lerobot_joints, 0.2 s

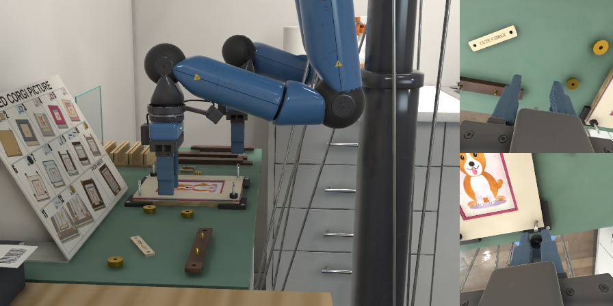R joints -48 -26 133 0 -106 47, 208 -77 92, 0 0 -100, 0 -100 0, 16. L joints 6 -17 126 0 -109 -6, 318 243 91, 0 1 -100, 1 -100 -1, 42. Torso joints 739. Base. Camera 123 1350 418, 7 -97 -23, -100 -7 0
{"right_j1.pos": -47.6, "right_j2.pos": -26.3, "right_j3.pos": 132.5, "right_j4.pos": -0.3, "right_j5.pos": -106.2, "right_j6.pos": 47.4, "right_grip.pos": 17, "left_j1.pos": 6.1, "left_j2.pos": -17.3, "left_j3.pos": 126.3, "left_j4.pos": -0.4, "left_j5.pos": -109.1, "left_j6.pos": -5.8, "left_grip.pos": 45, "t1.pos": 739.4, "forward.pos": 0.0, "left.pos": 0.0, "turn_left.pos": 0.0}

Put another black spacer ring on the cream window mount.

{"right_j1.pos": -47.5, "right_j2.pos": -26.3, "right_j3.pos": 132.0, "right_j4.pos": -0.3, "right_j5.pos": -105.6, "right_j6.pos": 47.4, "right_grip.pos": 9, "left_j1.pos": 6.1, "left_j2.pos": -17.3, "left_j3.pos": 126.3, "left_j4.pos": -0.4, "left_j5.pos": -109.1, "left_j6.pos": -5.7, "left_grip.pos": 45, "t1.pos": 739.4, "forward.pos": -0.1, "left.pos": 0.0, "turn_left.pos": 0.0}
